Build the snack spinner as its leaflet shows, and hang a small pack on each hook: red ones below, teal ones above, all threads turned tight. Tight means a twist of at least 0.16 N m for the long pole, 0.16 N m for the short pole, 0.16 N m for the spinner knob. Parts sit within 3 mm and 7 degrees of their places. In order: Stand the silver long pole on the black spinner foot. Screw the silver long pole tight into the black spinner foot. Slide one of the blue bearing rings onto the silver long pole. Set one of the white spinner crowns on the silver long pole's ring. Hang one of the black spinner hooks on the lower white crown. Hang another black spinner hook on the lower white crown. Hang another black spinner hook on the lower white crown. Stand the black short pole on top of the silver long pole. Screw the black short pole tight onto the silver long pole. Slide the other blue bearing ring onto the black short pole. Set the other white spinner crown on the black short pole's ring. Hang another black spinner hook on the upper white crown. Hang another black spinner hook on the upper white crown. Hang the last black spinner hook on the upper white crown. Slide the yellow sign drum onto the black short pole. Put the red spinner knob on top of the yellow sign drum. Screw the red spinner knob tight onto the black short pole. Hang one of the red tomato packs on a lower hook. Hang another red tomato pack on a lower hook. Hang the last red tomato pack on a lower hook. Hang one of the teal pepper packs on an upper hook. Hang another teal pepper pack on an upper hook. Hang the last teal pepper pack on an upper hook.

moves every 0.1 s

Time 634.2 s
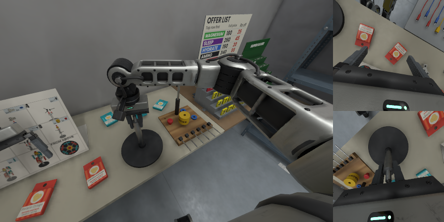C542 R467586320500600500400500493025e539533320 L393587280530591471430500429110e368531224 E484543

R500500500500556500500
R500500500500556500500
R500500500500556500500
R499500500500556500500
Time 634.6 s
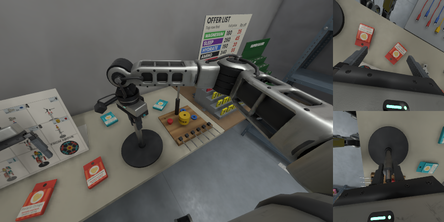C542 R467586320500600500429500571025e539533320 L393587280530591471430500429110e368531224 E484543

R499500500500556500500
R499500500500556500500
R499500500500556500500
R499500500501556500500
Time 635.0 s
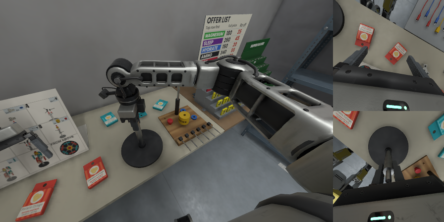C542 R467586320501600500508500600025e539534320 L393587280530591471430500429110e368531224 E484543

R499500500501556500500
R499500501501556500500
R499500501501556500500
R499500501501556500500
